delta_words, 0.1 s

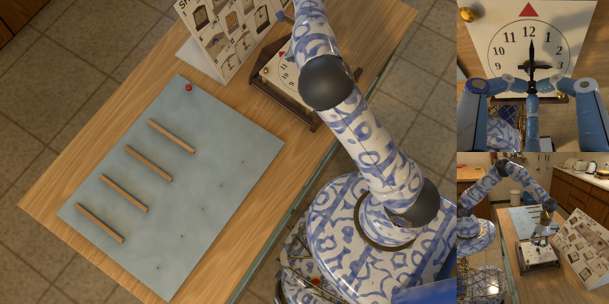R 192 1083 683, 14 99 -7, 93 -11 34, 14, tips 0 -16 133, 13 6 133, -13 7 132. Base. Camera 1213, -2 93 36, 100 3 0

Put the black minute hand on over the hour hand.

R down 6 near 1 tipaway 0 close 14t500506496i494495496m507495495 B500500500
